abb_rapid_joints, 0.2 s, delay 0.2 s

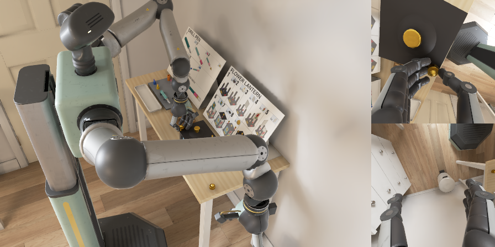R joints -5 127 -3 105 -70 33 22, 413 -531 354, 0 0 -100, 0 100 0, 126, tips 0 -75 145, 23 74 147, 0 74 147, -23 74 147. L joints 110 33 -126 129 -60 -2 -151, 392 159 151, 1 1 -100, -88 -48 -1, 20, tips 0 19 145, 23 -14 145, 0 -18 147, -23 -13 145. Torso joints 760. Base. Camera 135 -968 1209, 18 72 -67, 97 -24 0
T_ROB_R: MoveAbsJ [-5.4,126.9,-3.3,105.1,-69.8,32.8,21.8], vmax, fine, tool0;
T_ROB_R: g_MoveTo 126.1;
T_ROB_R: Set_thumb [0.0,-75.3,145.1];
T_ROB_R: Set_index [23.0,73.6,146.7];
T_ROB_R: Set_middle [0.0,73.6,146.7];
T_ROB_R: Set_ring [-23.0,73.6,146.7];
T_ROB_L: MoveAbsJ [110.2,32.5,-126.4,129.0,-60.4,-2.5,-151.0], vmax, fine, tool0;
T_ROB_L: g_MoveTo 19.6;
T_ROB_L: Set_thumb [0.0,19.0,144.7];
T_ROB_L: Set_index [23.0,-13.9,145.4];
T_ROB_L: Set_middle [0.0,-18.3,147.4];
T_ROB_L: Set_ring [-23.0,-13.4,145.3];
Set_torso [760.4];
Set_base [0.0,0.0,0.0];

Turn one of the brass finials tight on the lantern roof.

T_ROB_L: MoveAbsJ [110.2,32.7,-126.5,129.2,-60.3,-2.9,-152.2], vmax, fine, tool0;
T_ROB_L: g_MoveTo 22.0;
T_ROB_L: Set_thumb [0.0,19.9,144.9];
T_ROB_L: Set_index [23.0,-15.4,145.4];
T_ROB_L: Set_middle [0.0,-19.5,147.4];
T_ROB_L: Set_ring [-23.0,-14.3,145.3];
Set_base [0.1,-0.1,0.0];
